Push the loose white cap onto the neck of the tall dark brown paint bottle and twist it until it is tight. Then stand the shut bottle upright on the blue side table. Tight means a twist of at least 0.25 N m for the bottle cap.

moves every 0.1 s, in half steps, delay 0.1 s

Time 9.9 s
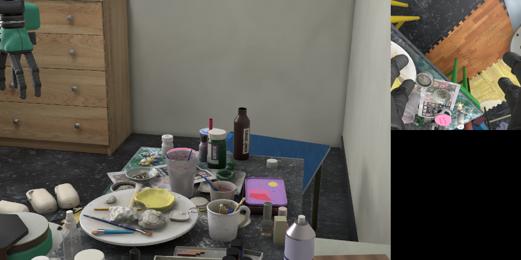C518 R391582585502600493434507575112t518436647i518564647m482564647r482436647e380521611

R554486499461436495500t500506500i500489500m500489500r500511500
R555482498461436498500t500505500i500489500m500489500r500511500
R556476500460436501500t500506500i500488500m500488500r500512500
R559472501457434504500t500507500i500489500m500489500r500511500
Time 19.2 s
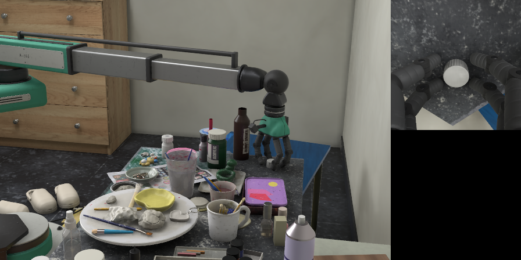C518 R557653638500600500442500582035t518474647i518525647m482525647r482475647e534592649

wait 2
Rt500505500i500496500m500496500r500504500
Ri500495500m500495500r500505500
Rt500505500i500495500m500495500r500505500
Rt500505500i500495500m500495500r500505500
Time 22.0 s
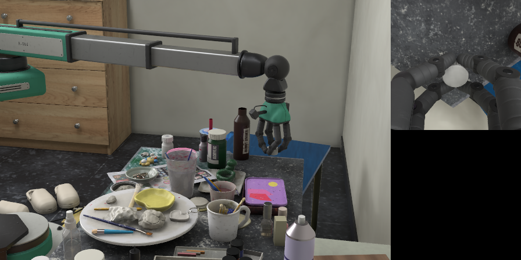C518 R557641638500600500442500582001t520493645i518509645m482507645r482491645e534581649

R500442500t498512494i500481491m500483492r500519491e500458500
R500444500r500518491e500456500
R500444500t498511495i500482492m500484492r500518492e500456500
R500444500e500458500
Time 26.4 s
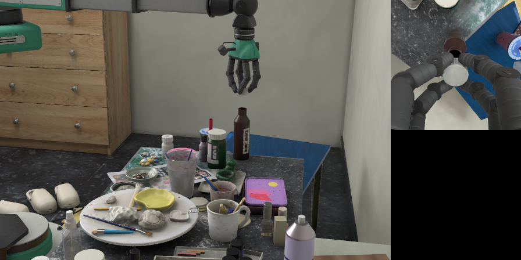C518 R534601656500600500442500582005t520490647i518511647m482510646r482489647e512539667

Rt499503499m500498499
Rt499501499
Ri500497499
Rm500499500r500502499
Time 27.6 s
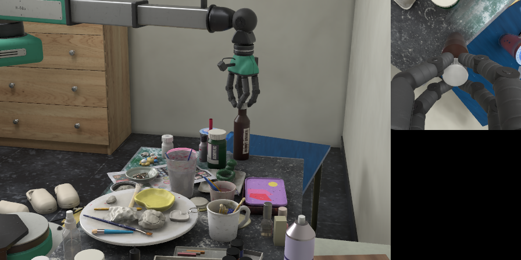C518 R534613656500600500442500582005t520490647i518511647m482509646r482489647e512550667

Rm500499500r500503499
Rt499504499i500494498m500495499r500506498
Rt499505498i500491497m500493498r500508497
hold
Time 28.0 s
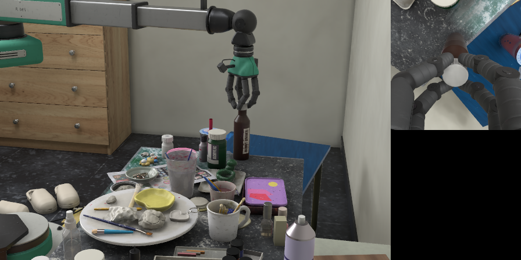C518 R534613656500600500442500582004t520491646i518511647m482509646r482490646e512552667

R500500500t499504498i500493497m500495498r500507498
R500494500t499503499i500495498m500496499r500506499
R500492500t499502499m500497499r500505499
R500494500i500496498r500504498
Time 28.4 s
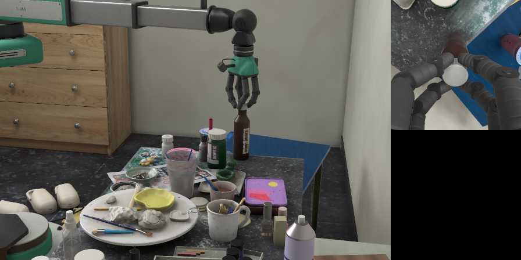C518 R534612656500600500442500582004t520491646i518510647m482509646r482490647e512551667

Rt499502499i500496499m500498499r500504498
Rt499501500i500497499r500503499
hold
Rt499502499i500496498m500497499r500504499
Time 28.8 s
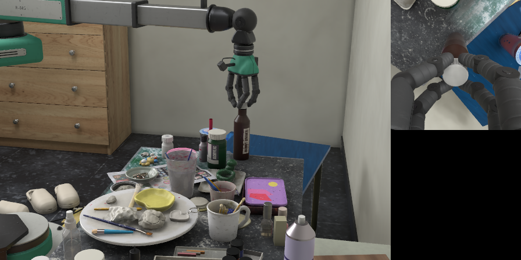C518 R534612656500600500442500582005t520490647i518511647m482509646r482489647e512550667

Rt499502499i500496499m500498499
Ri500497499r500503499
R503500501
hold
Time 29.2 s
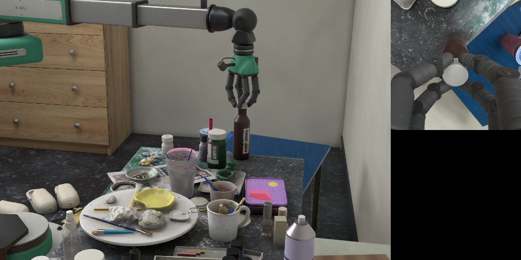C518 R534612656500600500442500582005t520490646i518511647m482510646r482489647e512550667

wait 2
R500502500
R500506500
R500510500
hold
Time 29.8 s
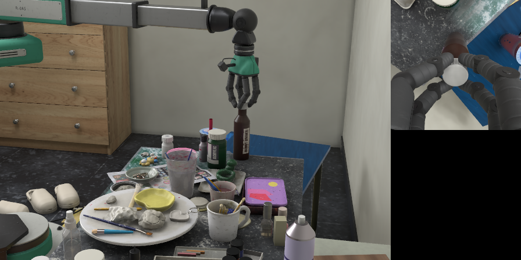C518 R535612656500600500442500582005t520490646i518511647m482510646r482489647e512551667

hold
hold
R500504500
R500514500e500514500
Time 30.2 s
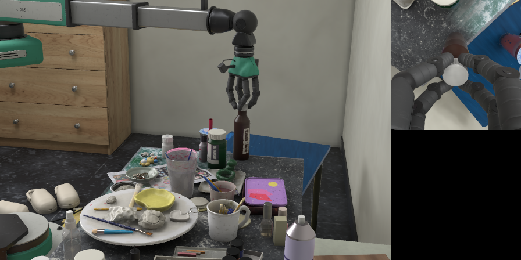C518 R535613656500600500442500582005t520490646i518511647m482510646r482489647e512552667

R500524500e500524500
R500522500e500522500
hold
Rt499502499i500495498m500497499r500505498
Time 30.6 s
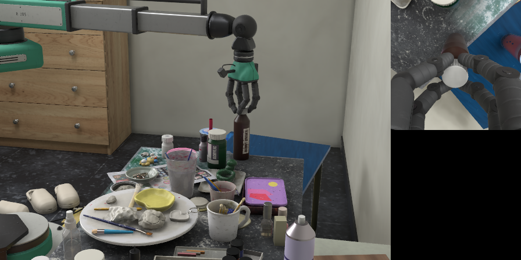C518 R534617656500600500442500582004t520490646i518510646m482509645r482489646e512556667

Rt499505498i500491497m500493498r500509497
Rt499507498i500489496m500491497r500511496
Rt499508497i500487495m500489496r500513495
R500504500500506500500t499508497m500489496r500513495
R500504500500526500500t499507497i500489495m500490496r500512495
R500502500501550502500t499506497i500490496m500492497r500510496
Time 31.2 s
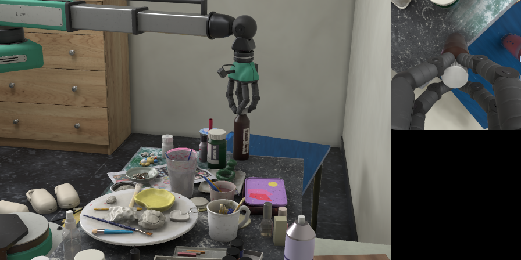C518 R534617656500600500443500582002t520492646i518509646m482508645r482490646e512556667

R500502500501574502500t499505499i500494498m500495499r500507498
R499502498500592500500i500493498r500508498
R499502498500600500500t499506498i500491497m500492497r500510497
R500502500500602500500t499505498i500491497m500493497r500509497
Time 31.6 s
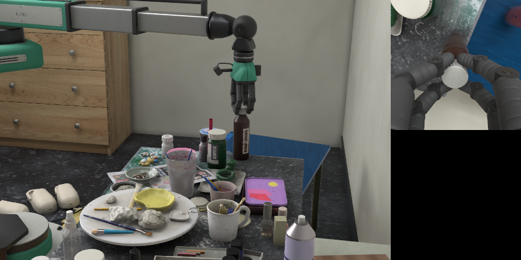C518 R534617656500600500491500600002t520491646i518510646m482508646r482490646e512556667

R500502500501602502500t499503499i500493498m500495499r500507498
R500502500501602502500t498502499i500495498m500497499r500505498
R500502500500600500500t499501500i500496499m500498500r500504499
R500502500500600500500i500497499r500503499
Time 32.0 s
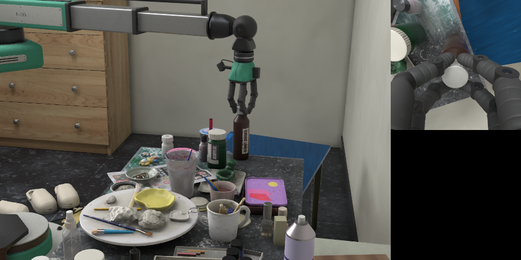C518 R534617656500600500563500578003t520491646i518510646m482509646r482490646e512556667

R500502500500602500500m500498500
R501502502500602500500i500497499r500503499
R501502502500602500500t499501500i500498500m500499500r500502500
R500502500500602500500
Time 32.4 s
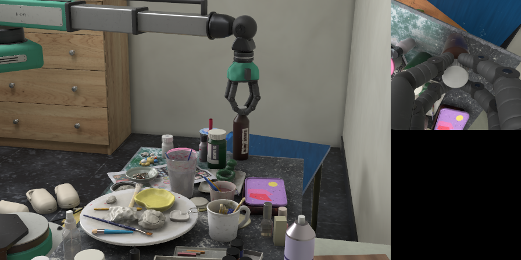C518 R534617656500600500599500514004t520491647i518510646m482509646r482490646e512556667

R500502500500600500500t499500500
R501502502502600499500m500499500
R501502502502602499500
R501502502500602500500t499501499i500498499
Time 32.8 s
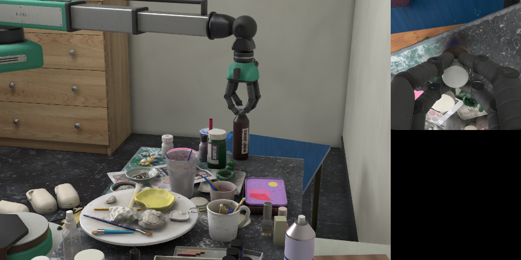C518 R534617656500600500582500442004t520491647i518511647m482510646r482490647e512556667

R503502501500602500500r500501500
R503502501500602500500t499501500m500499500
R500502500500602500500t499502500i500497499r500502499
R501502502500600500500t499504499i500494498m500496498r500505498
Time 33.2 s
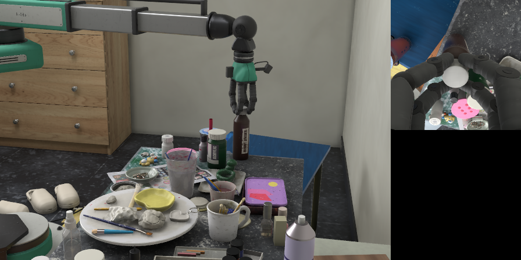C518 R534617656500600500519500402005t520490646i518511647m482510646r482490647e512556667

R501502502500600500500i500495499m500496499
R503500501500594500500t499501499i500496499m500497499r500503499
R502500499500566500500t499492500i500505500m500506501r500494500
R502502499500538500500t499479501i500519500m500520501r500480501
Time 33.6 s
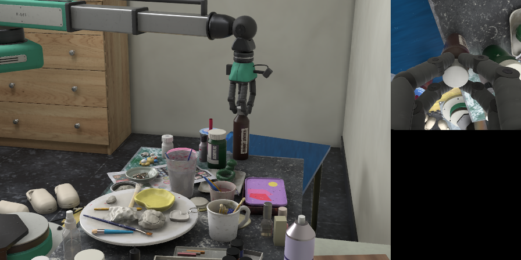C518 R534617656500600500448500414004t520491646i518511647m482510646r482490646e512556667

R500502500500520500500t499474500i500527500m500529500r500473500
R500500500500506500500t499477500i500525500m500525500r500475500
R500498500500482500500i500515499r500486499
R500498500500458500500t500495500m500506500
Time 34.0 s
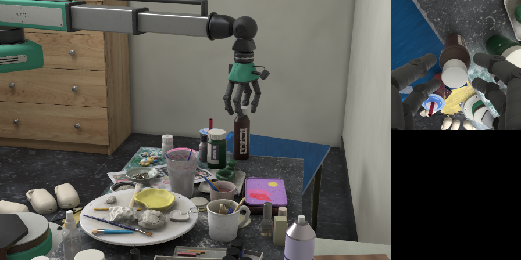C518 R534618656500600500434500425051t518466647i518533647m482533647r482467647e512556667

R500500500500436500500i500502500
R500500500500422500500
R500500500500416500500
R500500500500414500500
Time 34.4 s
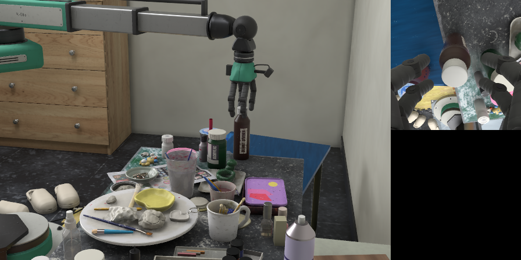C518 R534617656500600500473500404063t518461647i518540647m482539647r482461646e512556667

R500500500500414500500
R500500500500424500500
R500500500500454500500
hold
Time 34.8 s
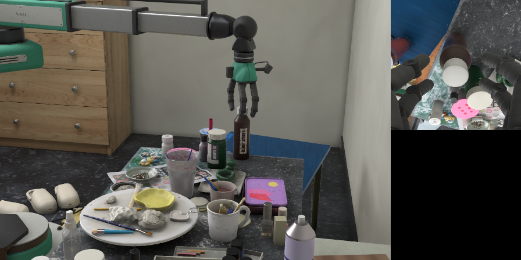C518 R534617656500600500534500406063t518461647i518539647m482539647r482461646e512556667

hold
hold
R500506500
R500518500e499518498
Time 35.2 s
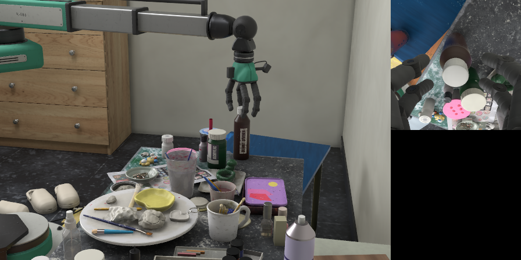C518 R534617656500600500540500409063t518461647i518539647m482539647r482461646e512556667

R500534500e499532498
R500546500e499542498
R500556500e499544498
R500556500e499544498
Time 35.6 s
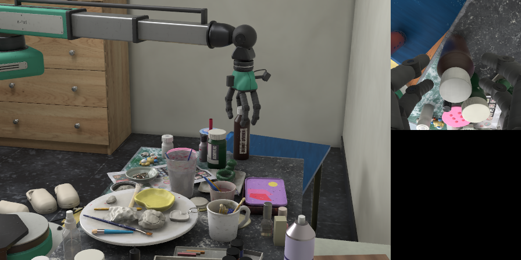C518 R534625656500600500540500408063t518461647i518539647m482539647r482461646e512562667

R500558500e499544498
R500556500e499544498
R500552500e500544500
R500538500e500538500
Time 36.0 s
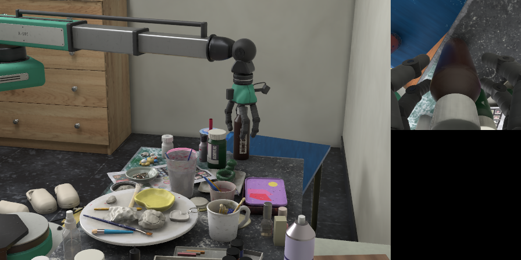C518 R534635656500600500540500408063t518461647i518539647m482539647r482461646e512572667

R500520500e500520500
hold
hold
hold
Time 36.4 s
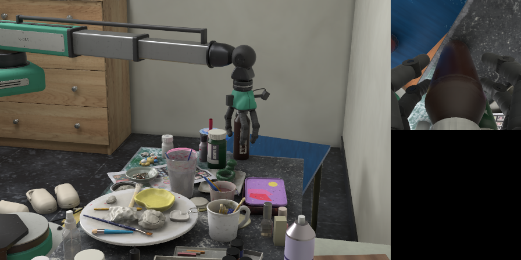C518 R534639656500600500540500408063t518461647i518539647m482539647r482461646e512577667

hold
R500504500
R500508500
R502510499
hold
R502508499
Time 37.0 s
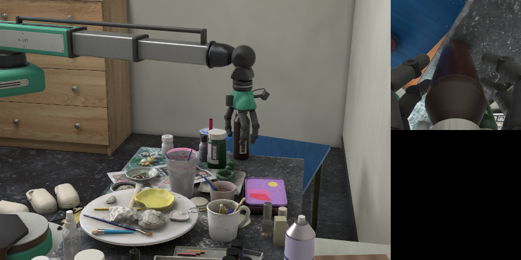C518 R534639656500600500540500408063t518461647i518539647m482539647r482461646e512578667

hold
hold
R502508499500516500500
R502508499500534500500
R502508499500552500500
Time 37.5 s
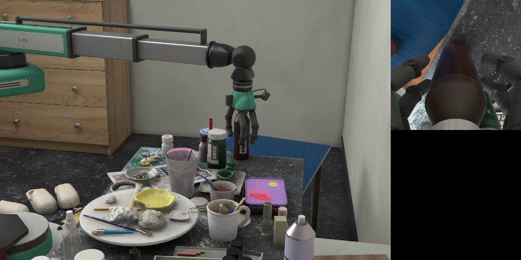C518 R534639656500600500532500405063t518461647i518539647m482539647r482461646e512578666

R504508498500500500500
hold
hold
hold
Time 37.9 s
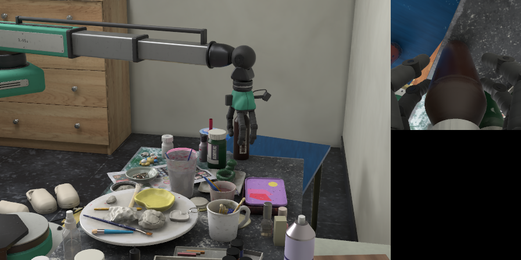C518 R534639656500600500528500404063t518461647i518539647m482539647r482461646e513578666

hold
hold
hold
R504506498
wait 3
R504506498501514502500
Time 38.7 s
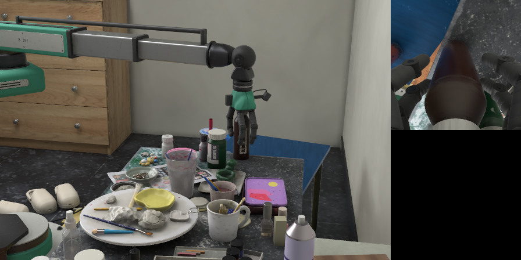C518 R534639656500600500528500404063t518461647i518539647m482539647r482461646e512578667

R504506498501530502500
R504506498500544500500
R504506498500554500500
R504506498501560502500
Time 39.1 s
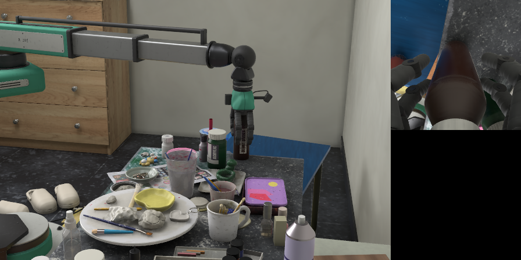C518 R534639656500600500504500400063t518461647i518539647m482539647r482461646e512578667

R504506498501562502500
R504506498501564502500
R502506499501560502500
R502506499500536500500
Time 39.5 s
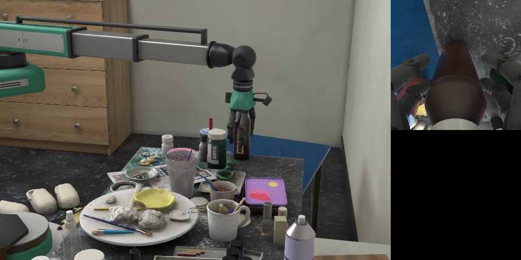C518 R534639656500600500459500409063t518461647i518539647m482539647r482461646e513578666

R504506498500514500500
hold
hold
hold
hold
